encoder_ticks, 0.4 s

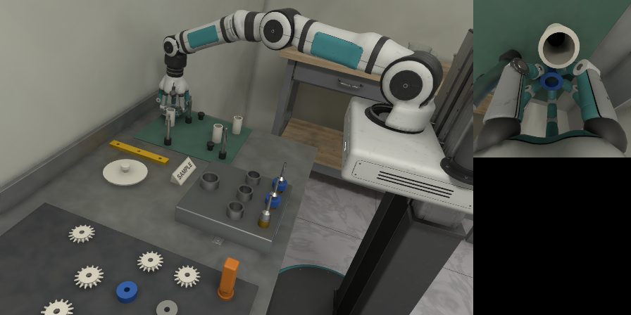R joints 19 80 38 0 62 13, 755 -236 21, 0 0 -100, 85 -53 0, 32, tips 0 -26 146, 24 -8 146, 14 19 146, -13 18 146, -23 -7 146. Torso joints 734. Base. Camera 274 879 638, 15 -82 -54, -95 -27 15
2262,2955,2477,2049,2758,2200,32,0,-26,146,24,-8,146,14,19,146,-13,18,146,-23,-7,146,734,0,0,2048

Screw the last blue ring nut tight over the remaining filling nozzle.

2262,2875,2538,2049,2776,2195,17,0,-6,135,-4,1,129,-2,-4,129,3,-5,129,6,1,129,734,0,0,2048
